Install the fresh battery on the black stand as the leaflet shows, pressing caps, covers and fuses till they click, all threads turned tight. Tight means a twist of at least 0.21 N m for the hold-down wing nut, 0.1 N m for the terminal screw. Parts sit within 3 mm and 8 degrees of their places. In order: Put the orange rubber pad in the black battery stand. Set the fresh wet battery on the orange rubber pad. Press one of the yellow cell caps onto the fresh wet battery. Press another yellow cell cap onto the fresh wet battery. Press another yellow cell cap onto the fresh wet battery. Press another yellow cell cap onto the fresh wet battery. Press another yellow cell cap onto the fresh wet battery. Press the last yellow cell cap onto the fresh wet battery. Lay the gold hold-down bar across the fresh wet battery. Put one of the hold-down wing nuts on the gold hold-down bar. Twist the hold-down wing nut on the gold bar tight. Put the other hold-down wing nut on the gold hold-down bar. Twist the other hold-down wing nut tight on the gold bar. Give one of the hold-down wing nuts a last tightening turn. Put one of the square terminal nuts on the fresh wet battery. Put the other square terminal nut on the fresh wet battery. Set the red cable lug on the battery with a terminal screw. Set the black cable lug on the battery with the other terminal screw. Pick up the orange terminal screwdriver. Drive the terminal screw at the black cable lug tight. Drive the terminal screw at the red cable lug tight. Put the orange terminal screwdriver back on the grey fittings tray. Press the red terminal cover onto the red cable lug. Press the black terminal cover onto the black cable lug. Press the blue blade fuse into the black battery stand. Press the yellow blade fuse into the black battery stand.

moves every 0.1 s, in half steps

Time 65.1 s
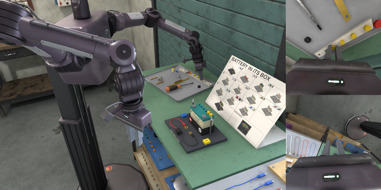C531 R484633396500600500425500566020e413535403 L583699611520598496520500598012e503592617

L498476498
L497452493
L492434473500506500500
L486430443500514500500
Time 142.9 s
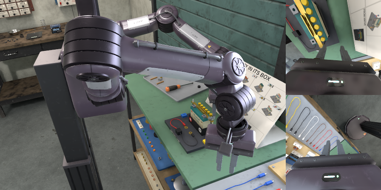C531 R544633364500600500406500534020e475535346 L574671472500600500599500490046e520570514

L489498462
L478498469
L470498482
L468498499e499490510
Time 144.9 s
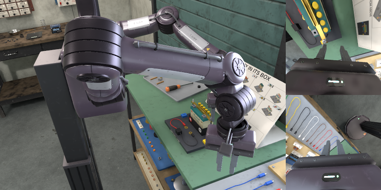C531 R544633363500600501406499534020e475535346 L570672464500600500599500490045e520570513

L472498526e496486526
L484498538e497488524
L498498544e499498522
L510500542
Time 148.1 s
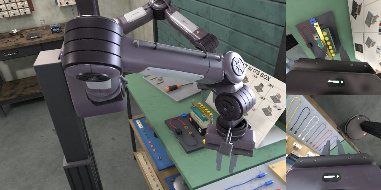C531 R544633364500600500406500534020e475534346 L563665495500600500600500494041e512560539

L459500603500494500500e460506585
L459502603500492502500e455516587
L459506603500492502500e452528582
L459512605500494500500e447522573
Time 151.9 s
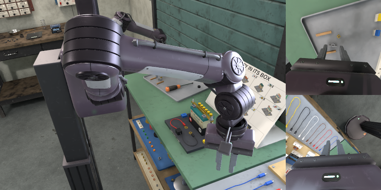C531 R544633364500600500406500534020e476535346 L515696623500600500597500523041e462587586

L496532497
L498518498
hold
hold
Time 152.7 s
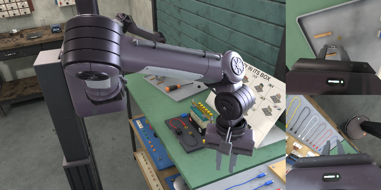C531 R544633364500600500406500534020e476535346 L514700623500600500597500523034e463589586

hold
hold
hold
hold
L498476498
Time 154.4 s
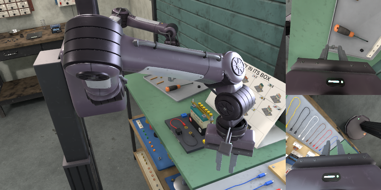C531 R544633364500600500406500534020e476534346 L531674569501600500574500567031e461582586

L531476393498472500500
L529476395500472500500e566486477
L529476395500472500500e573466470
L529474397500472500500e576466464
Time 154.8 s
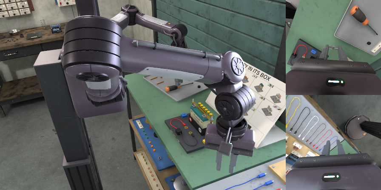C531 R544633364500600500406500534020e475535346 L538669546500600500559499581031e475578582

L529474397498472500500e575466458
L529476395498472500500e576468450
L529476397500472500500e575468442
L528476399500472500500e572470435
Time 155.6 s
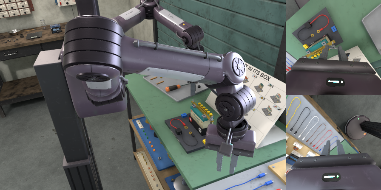C531 R544633363500600500406499534020e475534346 L550661508500600501527499596031e502565560

hold
L497498504498500500500
hold
hold
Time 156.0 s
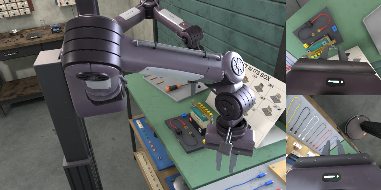C531 R544633364500600500406500534020e475535346 L550661508500600500526500596031e502565559

hold
hold
L497498504
hold
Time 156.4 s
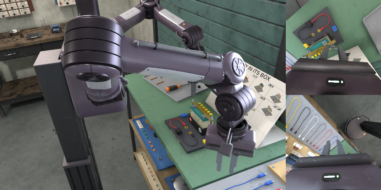C531 R544633363500600500406499534020e475535346 L550661508500600500526500596031e502565559

hold
L495500503
hold
hold
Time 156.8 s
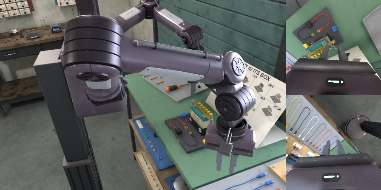C531 R544633364500600500406500534020e475535346 L550661508500600500526500596031e502565559

L498514502
L498528502
L498530502
L495522503500508500500
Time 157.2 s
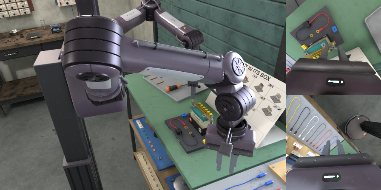C531 R544633364500600500406500534020e475535346 L550666508500600500527500596031e503568559

L495512503500544500500
L498504502500586498500e504482488
L498504502500604498500
L498504502500600500500
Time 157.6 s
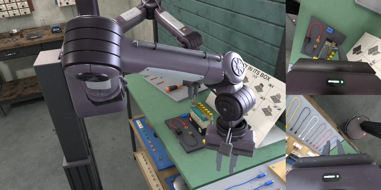C531 R544633364500600500406500534020e475535346 L549668508500600500578500562031e504565558

L498500502500562500500
L497498504500522500500
hold
hold
hold
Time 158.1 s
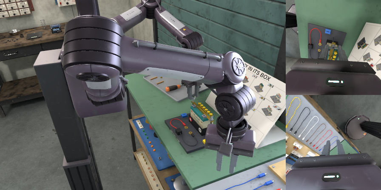C531 R544633364500600500406500534020e475535346 L550668509500600500588500547031e504564557

L498500502
L498504502
L498512502
L498516502
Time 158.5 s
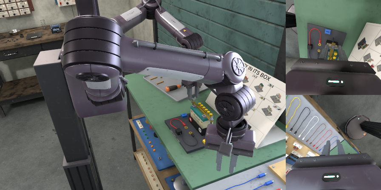C531 R544633364500600500406500534020e475535346 L550670509500600500588500547031e504565557

L498514502e507504493
L498510502500526500500e505494491
L497504504500570498500
L497504504500576500515
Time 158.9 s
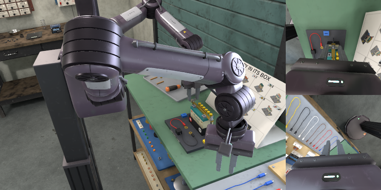C531 R544633364500600501406500534020e476535346 L550671508500600499597500525031e505564556

L497504504500540500500
hold
hold
hold
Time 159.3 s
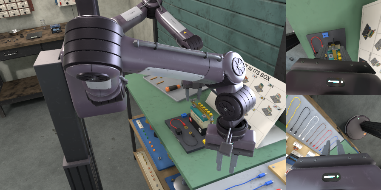C531 R544633364500600500406500534020e476535346 L550672509500600499600500507046e505563555

hold
L492496487
L484494467
L473494464
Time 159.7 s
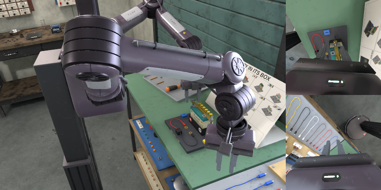C531 R544633364500600500406500534020e475535346 L548671504500600499600500507046e506563554

L462496481
L460498500
L464500513
L472500524500502500500
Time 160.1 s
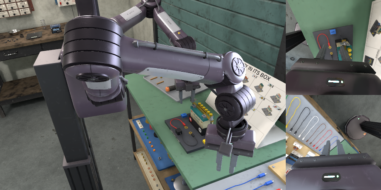C531 R544633364500600500406500534020e475535346 L540671504500600499600500507046e504563556

L481500534
L493500537
L504500541
L516498533
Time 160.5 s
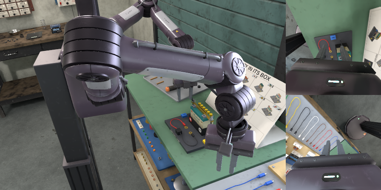C531 R544633364500600500406500534020e475535346 L540671511500600500600500506046e500563561

L523498519
L528500502
L528500488
L520500475
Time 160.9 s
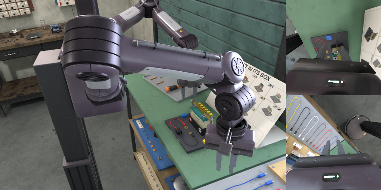C531 R544633364500600500406500534020e476535346 L546671511500600500600500507046e502564559

L509498463
L497498461
L485498464
L475500474
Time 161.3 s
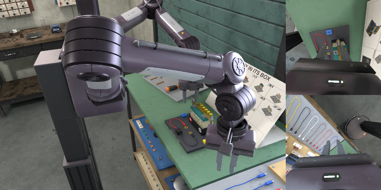C531 R544633364500600500406499534020e475535346 L545671504500600500600500507046e505564555

L469500492e498496502
L466500509
L468500524
L477500533
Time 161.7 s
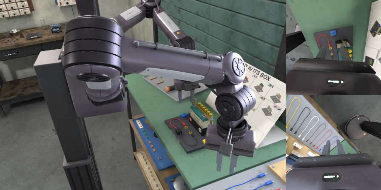C531 R544633363500600501406499534020e475535346 L540671505500600499600500506046e503563558

L490498541
L502500543
L515500534
L526500518
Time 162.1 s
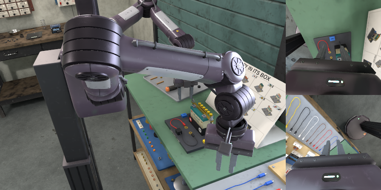C531 R544633364500600500406500534020e476535346 L541671513500600499600500506046e499564562

L528500502
L526498488
L522498473
L511498465e522498471
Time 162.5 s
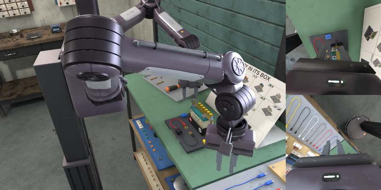C531 R544633364500600500406500534020e476535346 L546671509499600500600501507046e503564558

L497498461e520498471
L485498464
L473500476
L469500492
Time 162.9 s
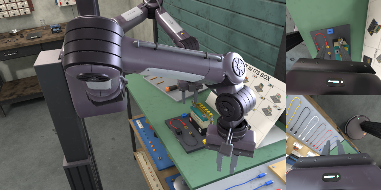C531 R544633363500600501406499534020e475535346 L544671503500600500600500507046e505564555

L467500507
L470498524
L479498537
L490500539
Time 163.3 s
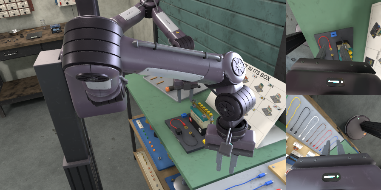C531 R544633363500600501406500534020e475535346 L539671507500600499600500506046e502564559

L502500541
L516500533
L525500520
L528500502e515496482
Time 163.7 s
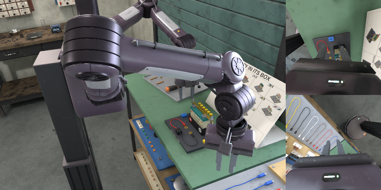C531 R544633364500600500406500534020e476535346 L543671513500600499600500506046e500564562

L528500486
L520498475
L509498465
L497498461
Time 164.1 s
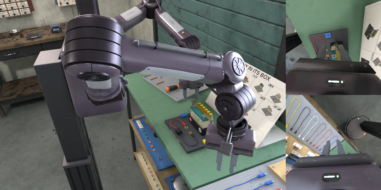C531 R544633364500600500406500534020e476535346 L547671507500600500600500507046e504564556

L485498466
L475498476
L467500491
L467500507
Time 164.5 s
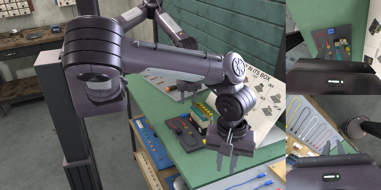C531 R544633363500600501406499534020e475535346 L542671503500600500600500506046e505564555

L468500524
L479500535
L490500541
L504500541e488494512
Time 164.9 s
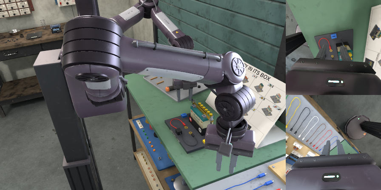C531 R544633364500600500406500534020e475535346 L539671510500600500600500506046e501564561

L518498533
L524498518
L528500502
L526500488
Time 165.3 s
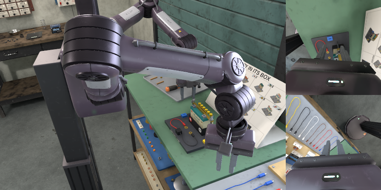C531 R544633364500600500406500534020e476534346 L544671512500600500600500506046e501564560

L520500475
L509498465
L498498459
L485498464
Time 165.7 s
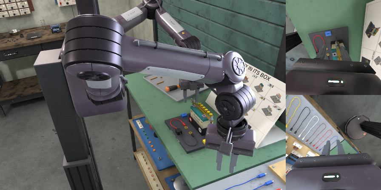C531 R544633364500600500406500534020e476534346 L546671505500600500600500507046e505564556

L473498476
L475500488
L484500498
hold
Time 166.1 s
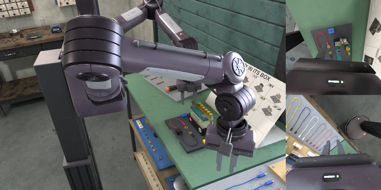C531 R544633364500600500406500534020e475534346 L543671502500600500600500506046e505565555

hold
hold
L497484504500502500500
L499470504500506500469e494480497
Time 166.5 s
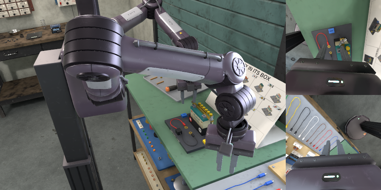C531 R544633364500600500406499534020e475534346 L543670502500600500600500506046e505564556

L505474507500516500500e497478493
L508486511500528500500
L510494514500534500500
L512498512500534500500
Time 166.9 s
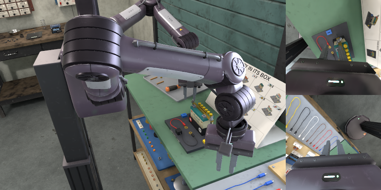C531 R544633364500600500406500534020e476534346 L545667505500600500599500484025e504560555

L512500512500534500500
L510500512500534500500
L508498511500534500500
L508500511500532498500e501512504
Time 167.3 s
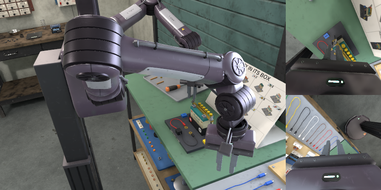C531 R544633364500600500406500534020e475534346 L548667507500600500591500459015e504559554

L510506512500530498500
L508512511500526500500
L503520507500516500500
L499524504
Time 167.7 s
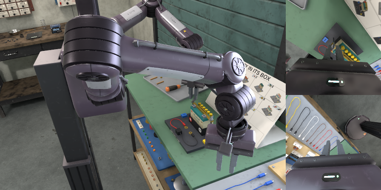C531 R544633364500600500406500534020e475535346 L550670508500600500584500445015e505562554

L496514501
L496504501
hold
hold
L498498502500542500500e502510502
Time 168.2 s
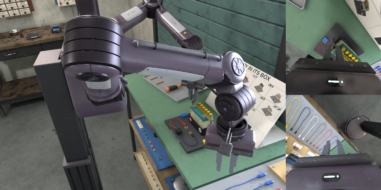C531 R544633364500600500406500534020e475535346 L550672508500600500584500445015e505563554

L498498502500584500500
L498500502498598500500e502506500
L498498500498600500500
L498498502500600500500e502506500
